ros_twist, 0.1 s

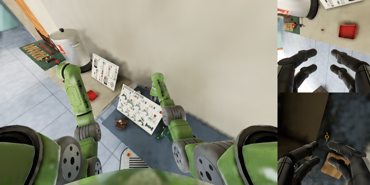R 555 -131 141, -14 5 -99, 94 -31 -15, 17, tips 18 -17 147, 18 16 147, -18 16 147, -18 -16 147. L 551 463 409, 45 55 -71, -38 -60 -71, 28, tips 18 22 147, 18 -22 147, -18 -22 147, -18 22 147. Base. Head 0 54. Camera 107 1 886, 58 0 -81, 0 -100 0

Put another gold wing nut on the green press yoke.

right_twist: {linear: {x: 0.000, y: -0.003, z: -0.180}, angular: {x: 0.00, y: 0.00, z: 0.00}}
right_gripper: {position: 0.017}
right_thumb: {thumb_x: 0.000, thumb_y: 0.000, thumb_z: 0.000}
right_index: {index_x: 0.000, index_y: 0.000, index_z: 0.000}
right_middle: {middle_x: 0.000, middle_y: 0.000, middle_z: 0.000}
right_ring: {ring_x: 0.000, ring_y: 0.000, ring_z: 0.000}
left_twist: {linear: {x: 0.000, y: 0.000, z: 0.000}, angular: {x: 0.00, y: 0.00, z: 0.00}}
left_gripper: {position: 0.027}
left_thumb: {thumb_x: 0.000, thumb_y: 0.000, thumb_z: 0.000}
left_index: {index_x: 0.000, index_y: 0.000, index_z: 0.000}
left_middle: {middle_x: 0.000, middle_y: 0.000, middle_z: 0.000}
left_ring: {ring_x: 0.000, ring_y: 0.000, ring_z: 0.000}
cmd_vel: {linear: {x: 0.000, y: 0.000}, angular: {z: 0.00}}
head: {pan: 0.00, tilt: 0.00}
